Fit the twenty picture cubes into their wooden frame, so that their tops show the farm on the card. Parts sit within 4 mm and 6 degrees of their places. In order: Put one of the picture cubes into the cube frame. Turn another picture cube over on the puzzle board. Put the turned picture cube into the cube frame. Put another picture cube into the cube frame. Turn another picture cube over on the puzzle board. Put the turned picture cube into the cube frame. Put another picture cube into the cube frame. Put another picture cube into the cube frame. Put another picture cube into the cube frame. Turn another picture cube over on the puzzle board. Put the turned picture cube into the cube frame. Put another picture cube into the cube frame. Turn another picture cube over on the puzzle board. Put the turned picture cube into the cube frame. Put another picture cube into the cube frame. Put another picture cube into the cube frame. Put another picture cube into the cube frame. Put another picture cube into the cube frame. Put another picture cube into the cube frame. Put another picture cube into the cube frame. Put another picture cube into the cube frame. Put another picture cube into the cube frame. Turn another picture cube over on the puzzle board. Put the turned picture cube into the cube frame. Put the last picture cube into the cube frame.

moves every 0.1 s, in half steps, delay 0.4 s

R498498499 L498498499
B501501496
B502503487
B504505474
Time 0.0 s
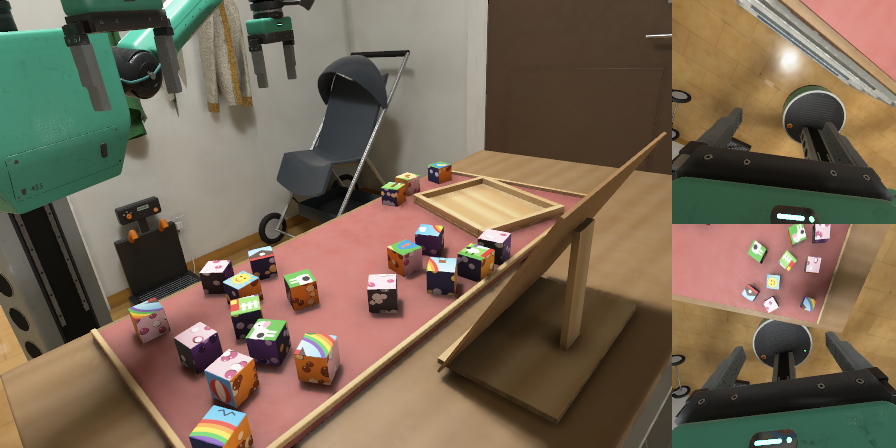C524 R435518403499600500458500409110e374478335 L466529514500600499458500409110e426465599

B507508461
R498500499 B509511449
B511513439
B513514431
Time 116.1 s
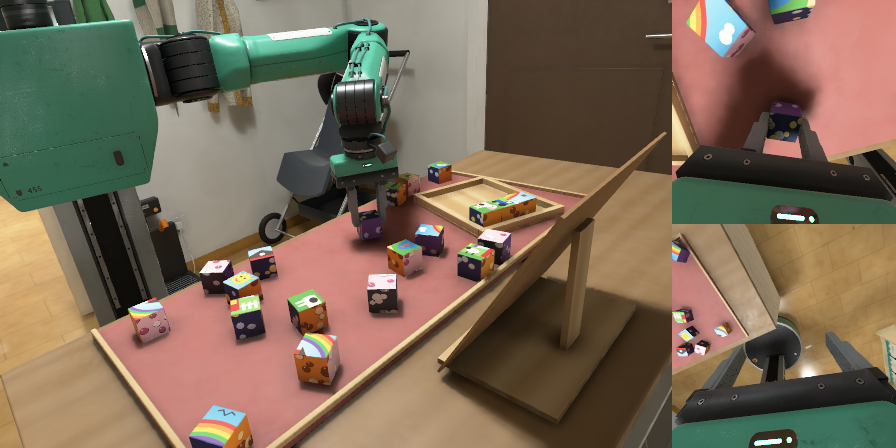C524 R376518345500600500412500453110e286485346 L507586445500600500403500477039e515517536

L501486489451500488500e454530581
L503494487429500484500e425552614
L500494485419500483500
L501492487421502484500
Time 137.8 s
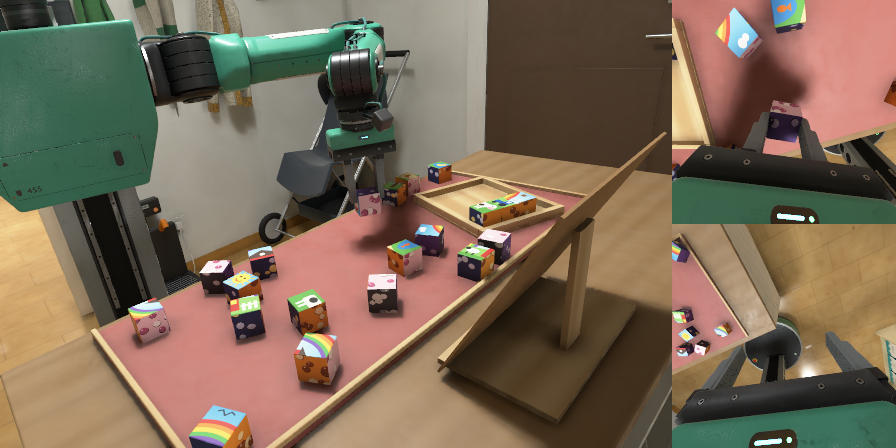C524 R376518345500600500412500453110e286485346 L507576444502600491403500477039e512518542

L501490489438502486500
L500498492458500491500
L499530496478500496500
L498558499491500498509e496508501
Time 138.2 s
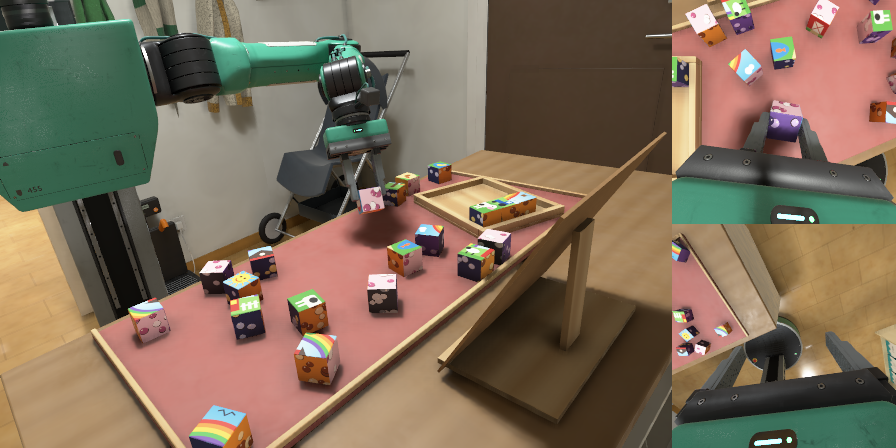C524 R376518346500600500412500453110e285485346 L509574441514578439403500477039e495528565

L496562501e507504494
L497552505e512492491
L494536514e506480498
L492524523e492484510
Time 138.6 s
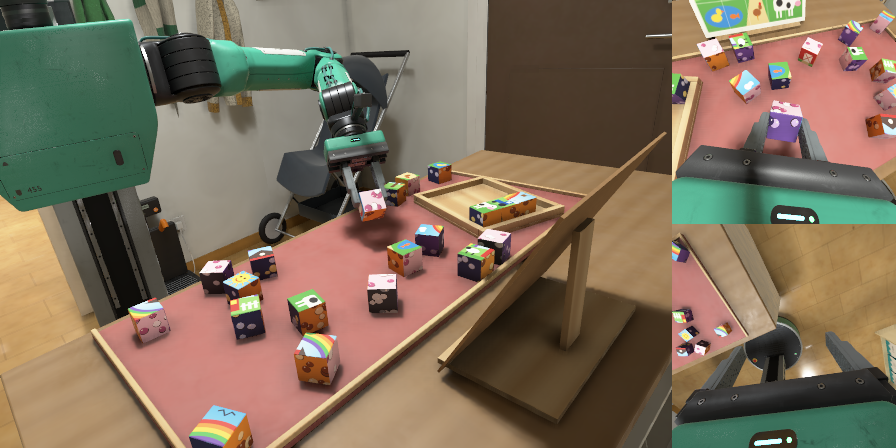C524 R376518345500600500412500453110e286485346 L509580440517568429403500477039e488531571

L491520527e483494515
L493524527500500500512e484500511
L496516516e493500506
Le502498499
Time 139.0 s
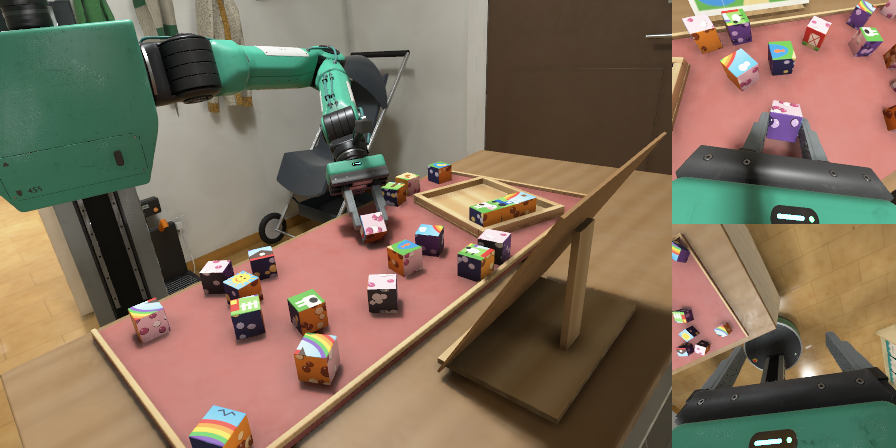C524 R376518345500600500412500453110e286485346 L509589443517568428403500477040e488529571

hold
L498498501504500501500
L499496502516500504500
L500494500529500507500e540486466
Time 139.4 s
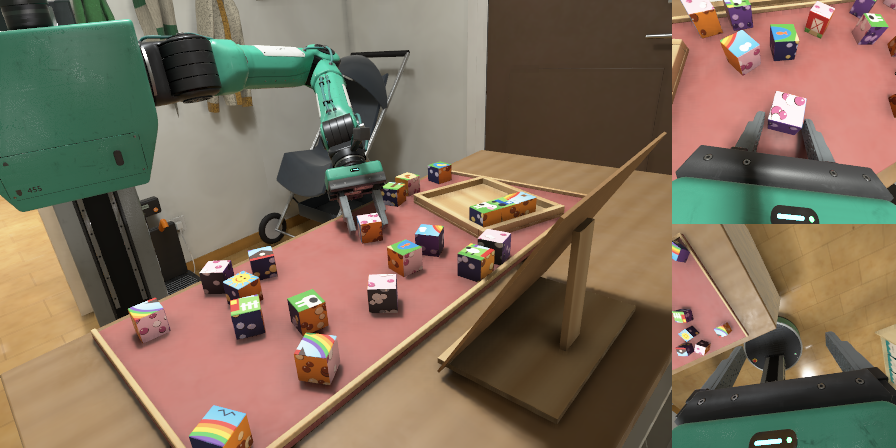C524 R376518345500600500412500453110e286485346 L508592446517567428403500477052e485529573

L501494496548500510500
L503492495568500513500
L501492496577500516500
L499490496577500516500
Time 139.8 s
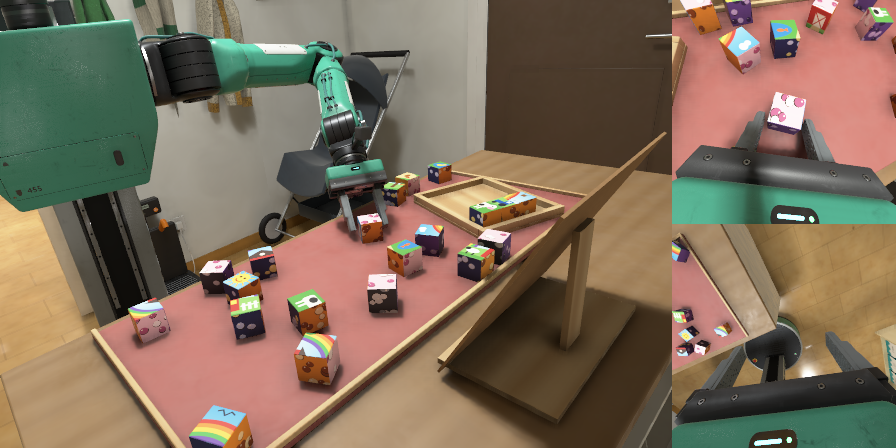C524 R376518346500600500412500453110e286485346 L508592446514578439403500477052e490527570

L498488499561500512500
L498490501543500507500
L499494502522500504500
L499496502509500502500
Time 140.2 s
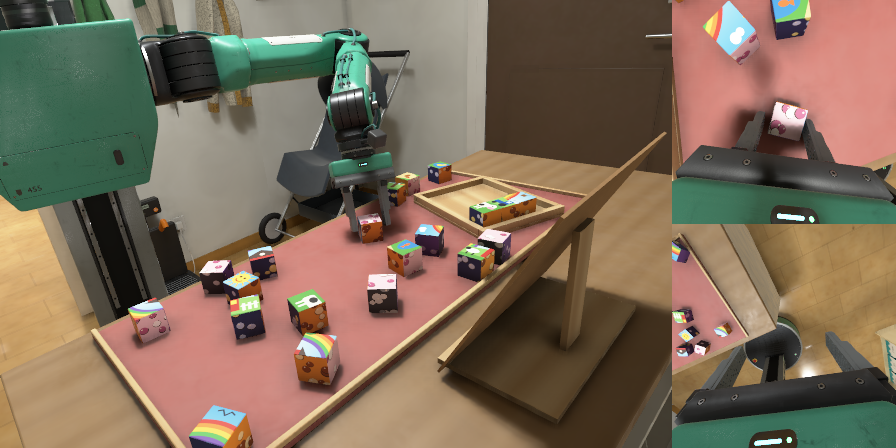C524 R376518345499600500412500453110e286485346 L508591444503599486403500478052e510519546

hold
hold
L496498495500510500500
L496498493500520500483
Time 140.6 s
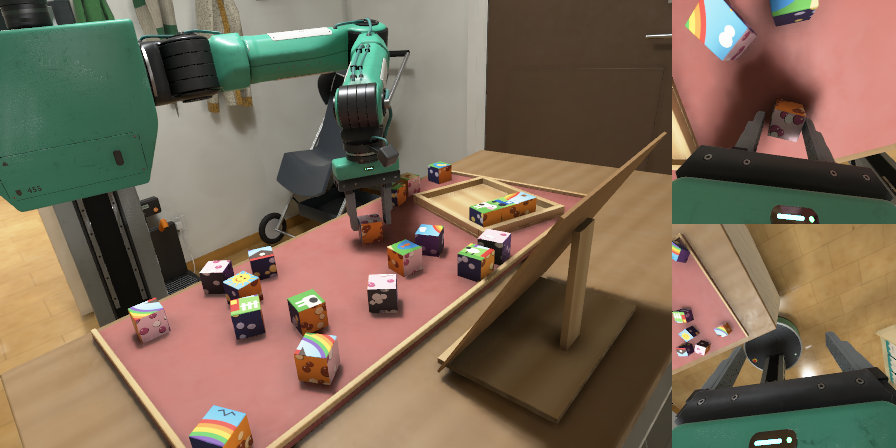C524 R376518345500600500412500453110e285484346 L508590445500600500403500478052e516517535

L496498495
hold
hold
L499496502
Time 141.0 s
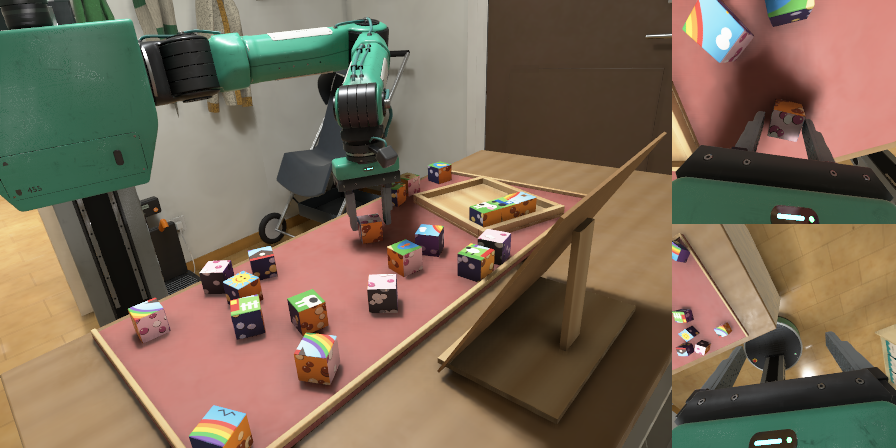C524 R376518345500600500412500453110e285484346 L508590444500600500401500485050e516516534

L499478502
L498458501
L496440501
L496434501498502499500
L498448499487500497500
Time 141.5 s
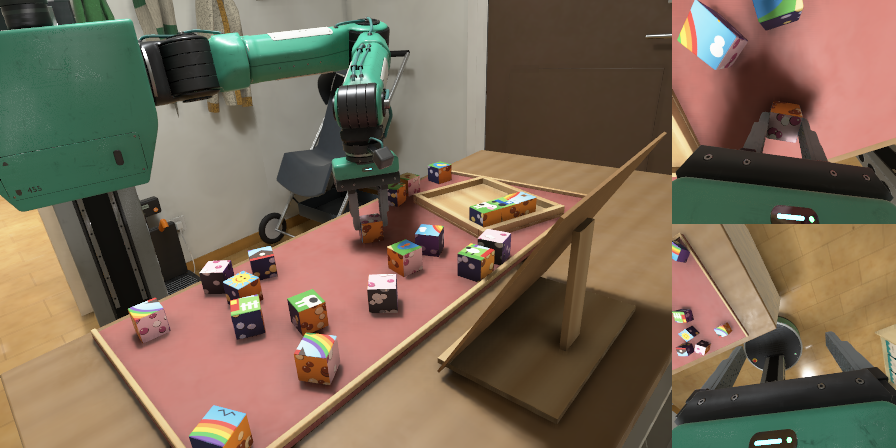C524 R376518345500600500412500453110e285484346 L508587444500600500401500486039e516516534

L499468496474496497500
L500486494450494493500e452532584
L501494489429492490500e425550620
L501494489418492487500e404558626
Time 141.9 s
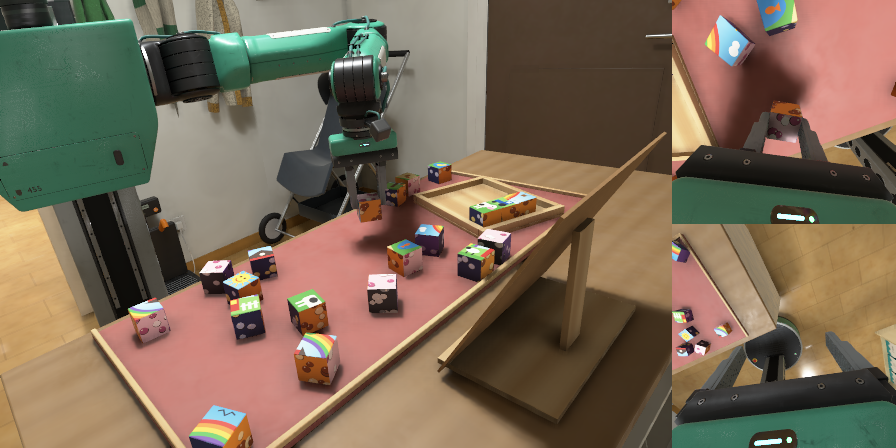C524 R376518345500600500412500453110e285484346 L508577443501600496401500487039e514516538

L500490492420492487500e396554613
L498490494437494488500e414546580
L498498494458496491500
L499530496480498495500
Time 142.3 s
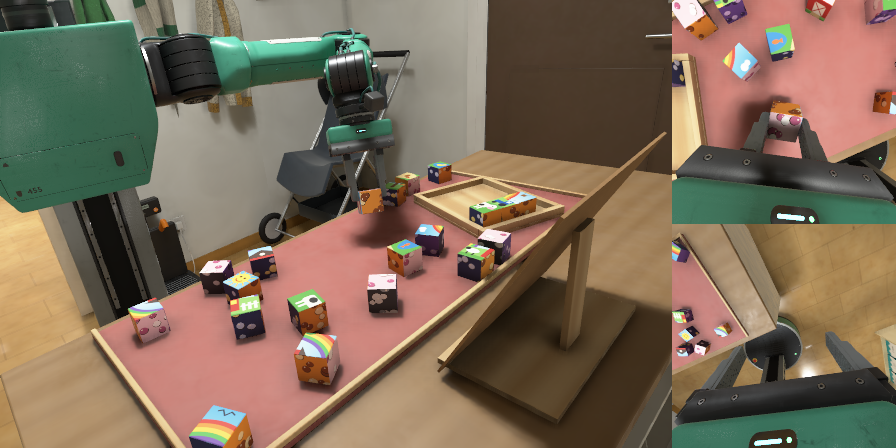C524 R376518346500600500412500453110e286485346 L509575441509589454402500481039e501525559

L498558501493500498509
L497564503
L497552505
L494536514e503488497
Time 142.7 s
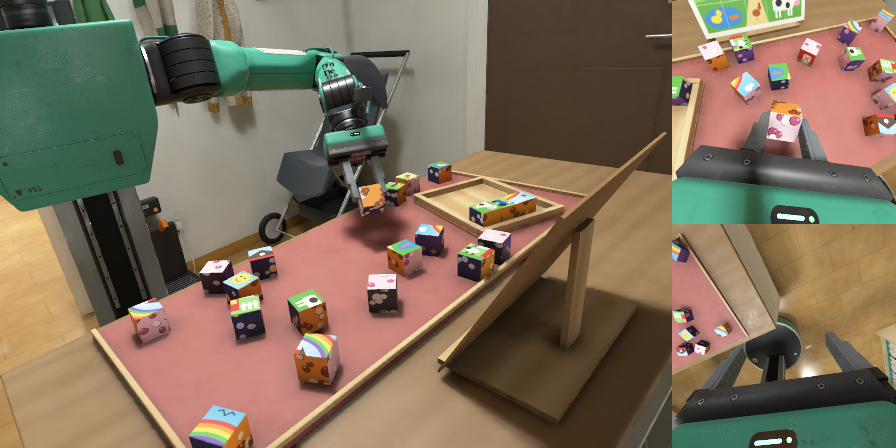C524 R376518345500600500412500453110e286485346 L509576440517569429403500477039e488531571

L492524523
L491520527
L492522525501500502512
L496516516
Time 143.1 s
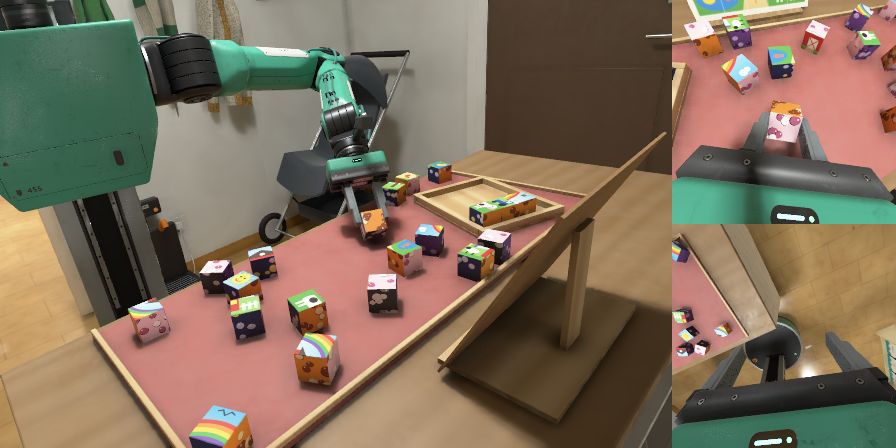C524 R376518345500600500412500453110e286485346 L509588441517568429403501477040e489530570

L500506506
hold
L498498501502500499500
L498496501513500503500
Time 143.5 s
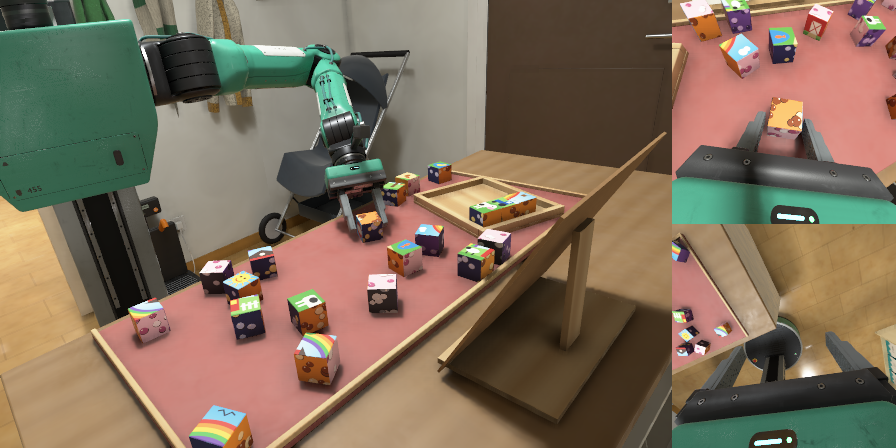C524 R376518346500600500412500453110e286485346 L508592446517568428403500477052e486529573

L500494500528500505500
L501492498551500511500
L501492496568498514500e600468396
L501492496577500516500e609468367
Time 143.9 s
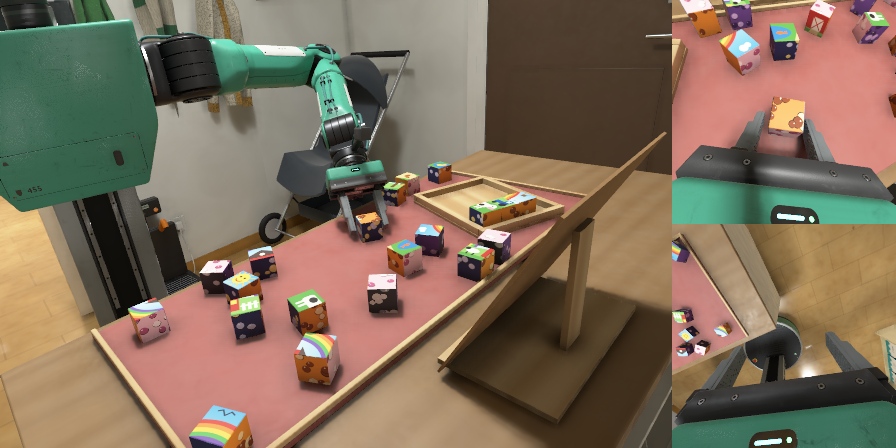C524 R376518346500600500412500453110e286485346 L508592446516572433403500477052e487528572

L501488498576500514500
L498488499561500512500
L498490499543500507500
L498494501524500504500
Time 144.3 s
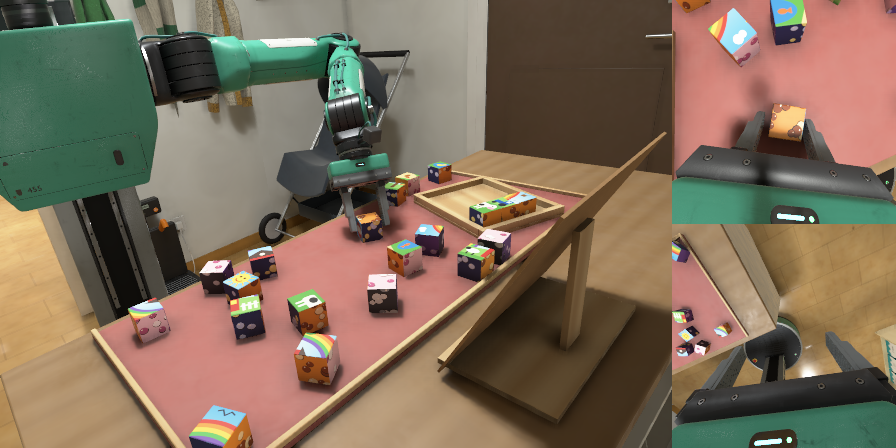C524 R376518345500600500412500453110e286485346 L508591445507594467403500477052e505521554

hold
hold
hold
L495498504500498500500
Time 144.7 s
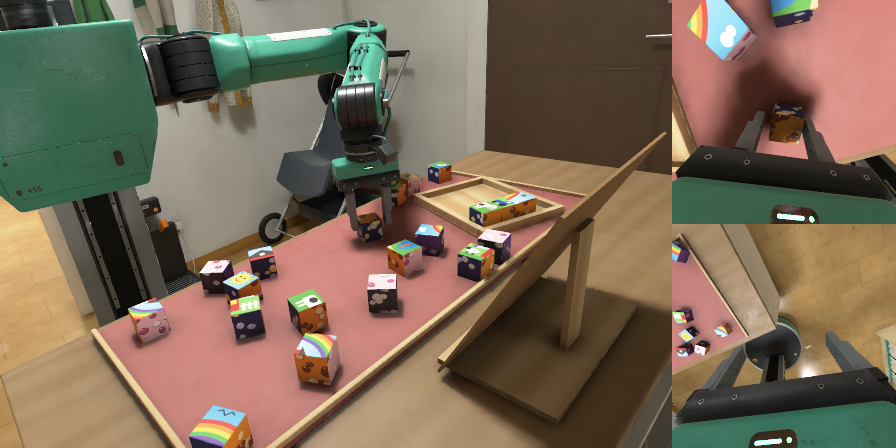C524 R376518345500600500412500453110e286485346 L508590444500600500403500478052e516517535

L493498504500496500483
hold
hold
hold
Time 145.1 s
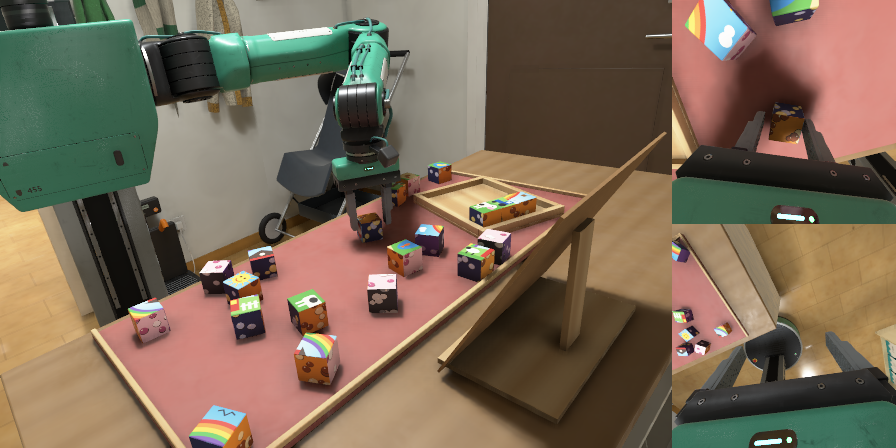C524 R376518345500600500412500453110e285485346 L508590444500600500403500477052e516517535

L496494501
L496478501
L498458501
L499440502
L499434502498500499500
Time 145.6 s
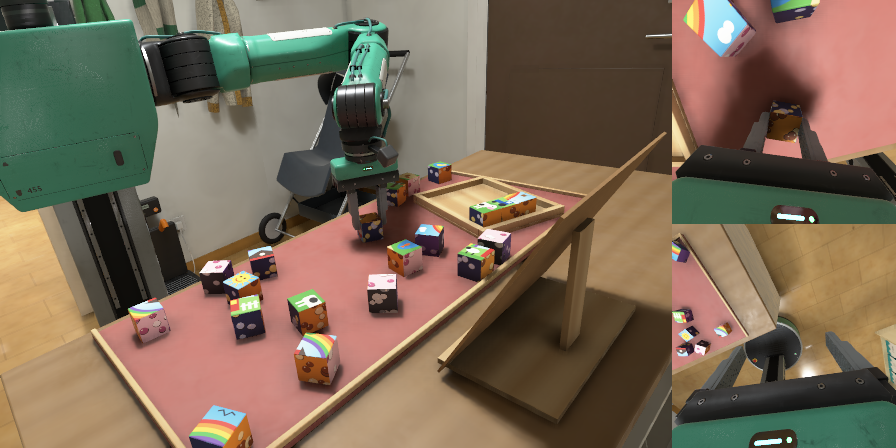C524 R376518345500600500412500453110e285485346 L507589445500600500403500476039e516517535

L499450498489500497500
L500470494473500493500
L501486489451502488500
L503492487431502484500e427548613
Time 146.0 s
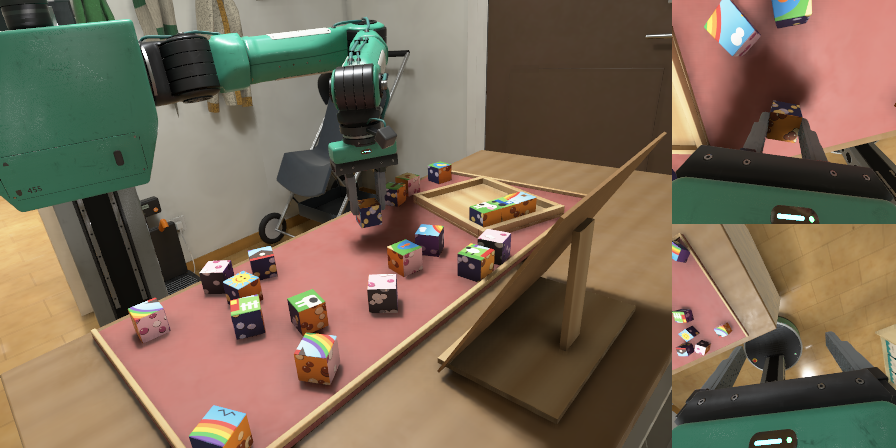C524 R376518345500600500412500453110e286485346 L507579445500600499403500476039e515516537

L503494487421502482500
L500492485419502485500
L499492490436502486500e416542579
L498498494458502491500e443532549
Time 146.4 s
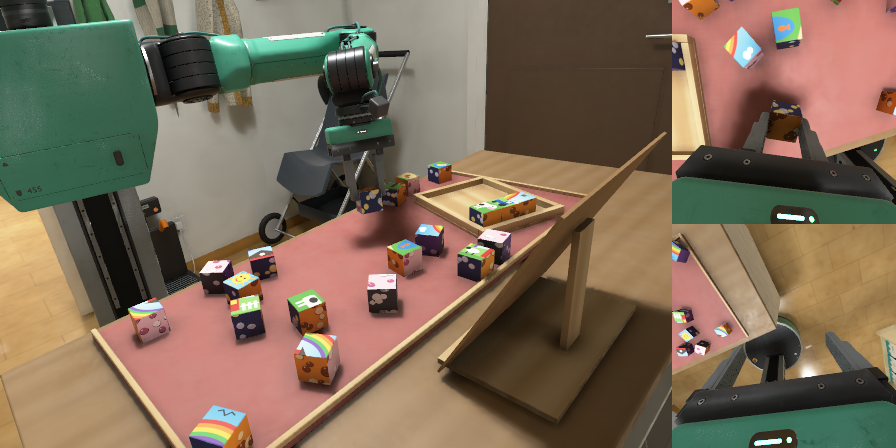C524 R376518345500600500412500453110e286485346 L509575442510592462403501476039e506522553

L499528496478502496500
L498558501493500498509
L497564503
L497552505500500500500
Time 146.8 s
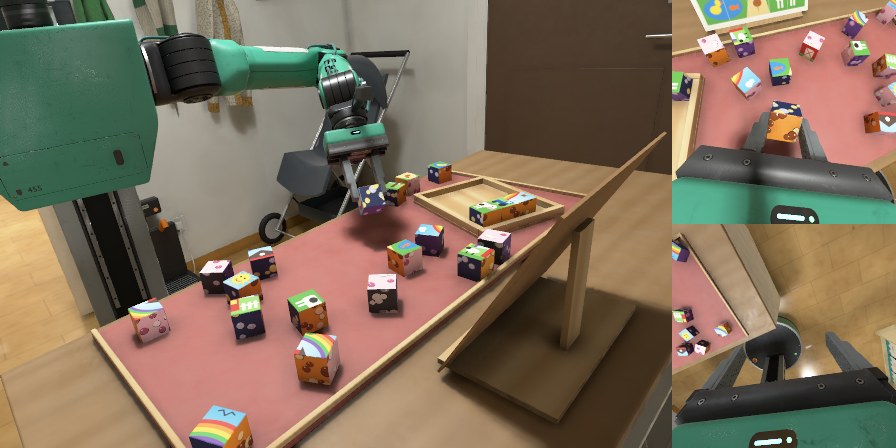C524 R376518346500600500412500453110e286485346 L509574441516570431403500477039e489531570

L495534514e502488499
L492524523e492486508
L491520527
L492524525502500501512
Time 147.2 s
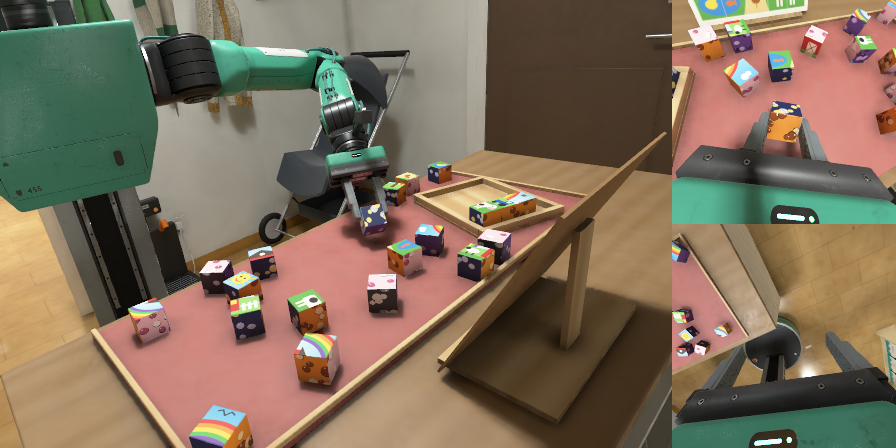C524 R376518345500600500412500453110e286485346 L509586441517568429403500477040e489531570

L496516516
hold
L498498501513500503500
L500494500528500505500
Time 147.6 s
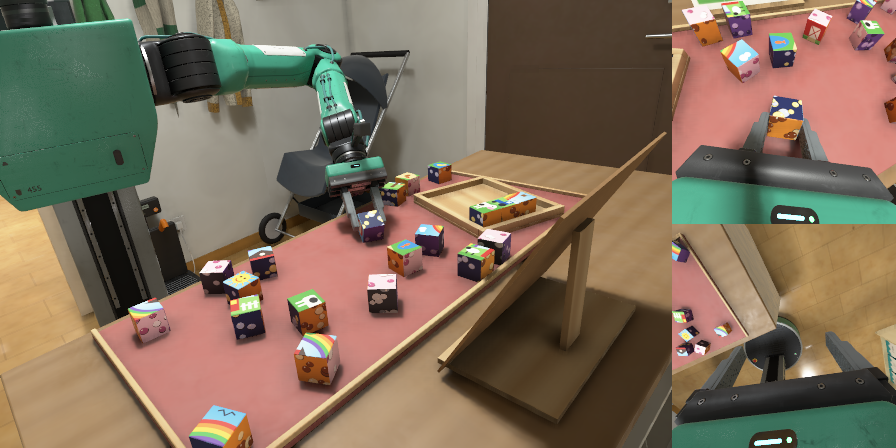C524 R376518346500600500412500453110e286485346 L508591445517568429403500477052e486529573

L501492498550500509500e575472432
L501492496568498514500e600470396
L501492496579498516500
L501488496577500516500
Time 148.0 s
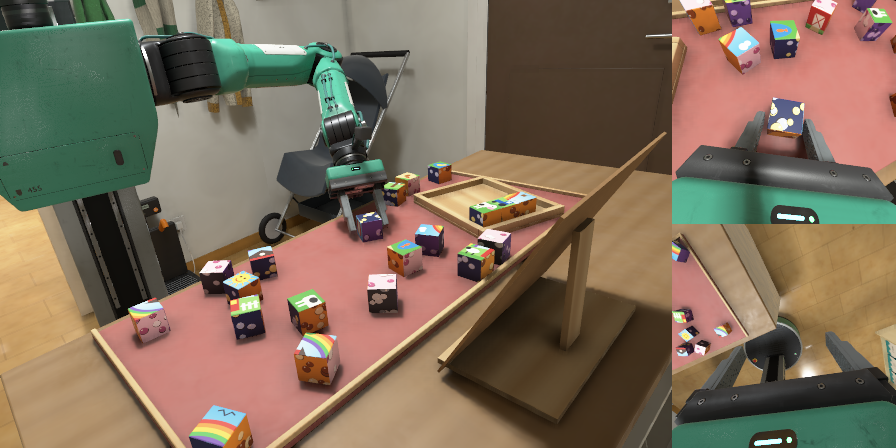C524 R376518346500600500412500453110e286485346 L508592446515575435403500477052e490526570

L499488498561500512500
L498490499544500509500
L497494503524500504500
hold
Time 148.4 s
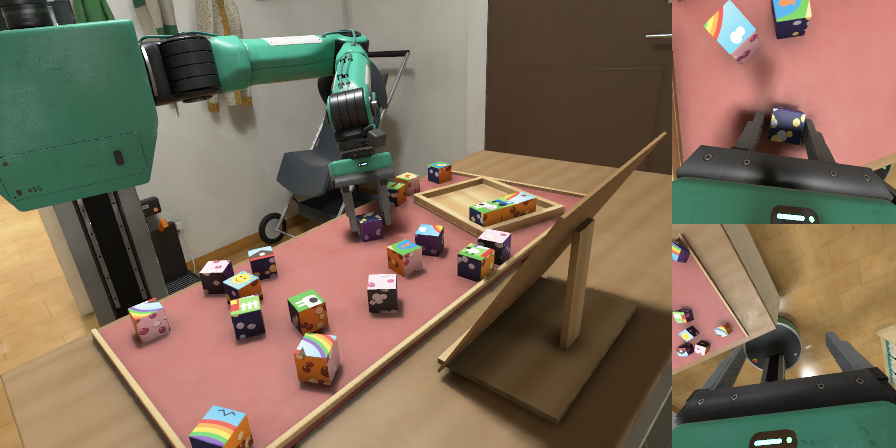C524 R376518345499600500412500453110e286485346 L508590444503599486403500477052e510519547

hold
hold
L497498503
L493498506500500500483
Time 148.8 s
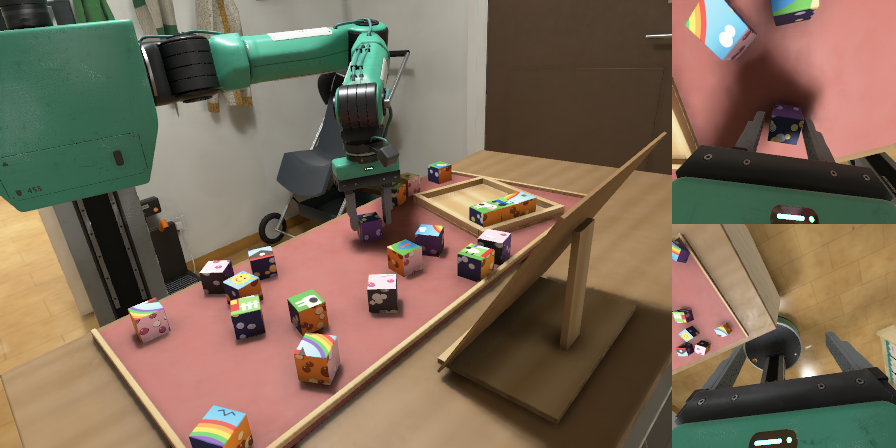C524 R376518346500600500412500453110e285484346 L508590445500600500403500477052e516517535

hold
hold
hold
L498494501
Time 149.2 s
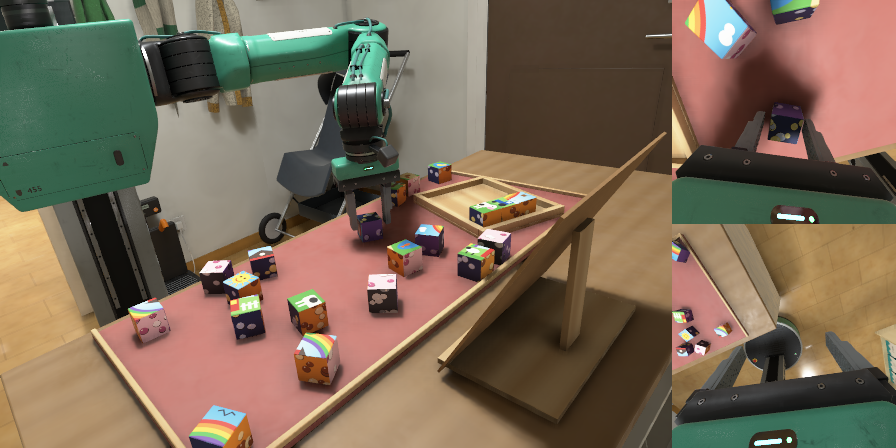C524 R376518345500600500412500453110e285485346 L508590445500600500403500477040e515517536

L498478501
L496458501
L497442503
L498434501498500499500
L499448498489500497500
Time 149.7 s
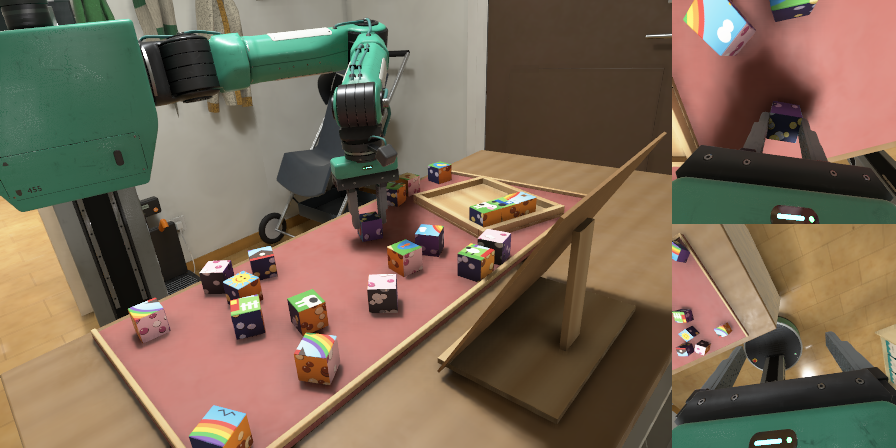C524 R376518345500600500412500453110e285485346 L508587445500600500403500477039e515517536

L500470494474500495500
L501488489450500491500
L503494487430500486500e425548614
L502492485421500482500e406560625
